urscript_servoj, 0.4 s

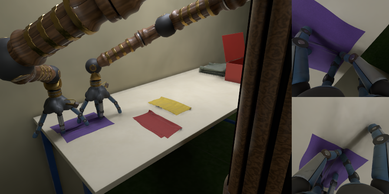R joints 0 73 -109 53 86 -64 -107, 750 84 18, 1 0 -100, -96 28 -1, 0, tips 0 -8 179, 116 0 177, 0 11 179, -116 0 177. L joints 43 66 -102 72 70 -72 18, 751 296 21, 0 0 -100, -96 29 0, 0, tips 0 9 181, 118 0 176, 0 -8 181, -124 0 174. Torso joints 454. Base. Camera -215 594 533, 70 -62 -36, -68 -74 -4
servoj([0.0023, 1.2681, -1.9097, 0.9223, 1.5082, -1.1185, -1.8718]) # right
rq_move(255) # right
set_thumb([0.000, -0.008, 0.179]) # right
set_index([0.116, 0.000, 0.177]) # right
set_middle([0.000, 0.011, 0.179]) # right
set_ring([-0.116, 0.000, 0.177]) # right
servoj([0.7501, 1.1557, -1.7736, 1.2648, 1.2193, -1.2643, 0.3201]) # left
rq_move(255) # left
set_thumb([0.000, 0.009, 0.181]) # left
set_index([0.118, 0.000, 0.176]) # left
set_middle([0.000, -0.008, 0.181]) # left
set_ring([-0.124, 0.000, 0.174]) # left
set_torso([0.454])
set_base([0.000, 0.000, 0.0000])

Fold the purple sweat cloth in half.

servoj([0.0146, 1.2786, -1.9065, 0.9505, 1.5054, -1.1307, -1.8588]) # right
set_thumb([0.000, 0.015, 0.164]) # right
set_index([0.115, 0.000, 0.177]) # right
set_middle([0.000, -0.020, 0.157]) # right
set_ring([-0.115, 0.000, 0.178]) # right
servoj([0.7580, 1.1615, -1.7695, 1.2838, 1.2198, -1.2759, 0.3275]) # left
set_thumb([0.000, -0.019, 0.163]) # left
set_index([0.116, 0.000, 0.177]) # left
set_middle([0.000, 0.027, 0.156]) # left
set_ring([-0.129, 0.000, 0.170]) # left
set_base([0.000, 0.000, -0.0004])
